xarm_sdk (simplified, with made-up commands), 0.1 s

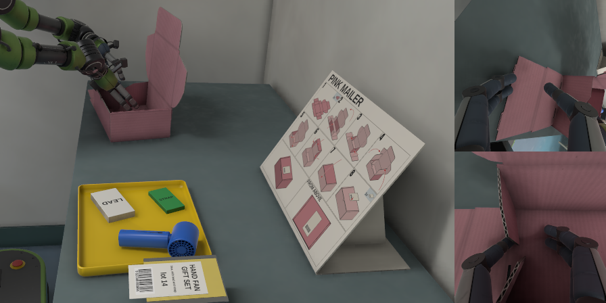R 517 119 25, 62 11 -78, 19 -98 1, 45, tips 0 -31 145, 12 30 147, -12 31 146. L 512 317 40, 48 -46 -75, 23 -76 61, 47, tips 0 31 146, 12 -30 147, -12 -36 147. Base. Camera 293 -1364 584, 32 85 -43, 94 -32 9
right.set_servo_cartesian([516.8, 119.2, 25.4, 179.0, -39.2, 11.8])
right.set_gripper_position(305)
right.move_thumb(0.0, -31.5, 145.3)
right.move_index(11.5, 30.5, 146.9)
right.move_middle(-11.5, 31.3, 146.3)
left.set_servo_cartesian([511.6, 316.6, 39.9, 140.6, -14.8, 28.6])
left.set_gripper_position(318)
left.move_thumb(0.0, 31.2, 145.7)
left.move_index(11.5, -30.3, 146.7)
left.move_middle(-11.5, -35.9, 147.4)
base.move(0.0, 0.0, 0.0)

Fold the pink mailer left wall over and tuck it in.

right.set_servo_cartesian([515.7, 117.4, 16.8, 179.8, -39.0, 11.6])
right.set_gripper_position(332)
right.move_thumb(0.0, -30.5, 146.2)
right.move_index(11.5, 30.6, 146.8)
right.move_middle(-11.5, 39.8, 148.7)
left.set_servo_cartesian([511.4, 311.0, 60.1, 140.0, -14.4, 28.9])
left.set_gripper_position(303)
left.move_thumb(0.0, 31.4, 145.7)
left.move_middle(-11.5, -29.9, 147.4)
base.move(0.0, -0.2, 0.0)
